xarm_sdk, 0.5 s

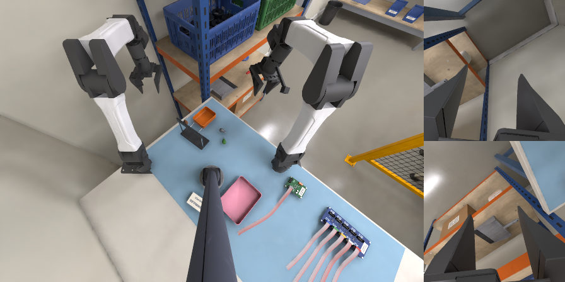R 372 -233 116, 1 23 -97, -35 91 21, 66. L 397 295 101, -9 1 -100, -2 100 1, 75. Camera -100 0 620, 41 0 -91, 0 -100 0
right.set_servo_cartesian([372.2, -233.0, 115.6, 167.9, 5.2, -160.3])
right.set_gripper_position(748)
left.set_servo_cartesian([397.4, 295.0, 101.2, 179.6, -5.2, -178.7])
left.set_gripper_position(850)

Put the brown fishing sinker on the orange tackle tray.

right.set_servo_cartesian([349.9, -169.7, 111.7, 162.2, 13.7, -144.5])
right.set_gripper_position(646)
